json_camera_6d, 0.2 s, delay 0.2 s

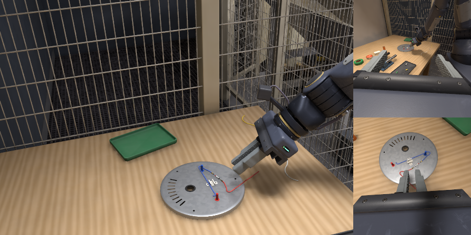R 131 99 741, -68 64 37, 2 -48 88, 13. L 500 79 319, -71 -24 66, 70 -31 65, 110. Camera 505, -6 -87 -48
{"right": {"position": [0.131, 0.099, 0.741], "rotation": [-0.735, -0.600, -0.316, 0.018, -0.483, 0.876], "gripper": 0.013}, "left": {"position": [0.500, 0.079, 0.319], "rotation": [-0.050, -0.923, -0.383, 0.699, -0.306, 0.646], "gripper": 0.110}}

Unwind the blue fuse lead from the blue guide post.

{"right": {"position": [0.107, 0.098, 0.744], "rotation": [-0.696, -0.704, -0.140, 0.314, -0.475, 0.822], "gripper": 0.013}, "left": {"position": [0.500, 0.078, 0.318], "rotation": [-0.049, -0.923, -0.382, 0.700, -0.305, 0.646], "gripper": 0.110}}
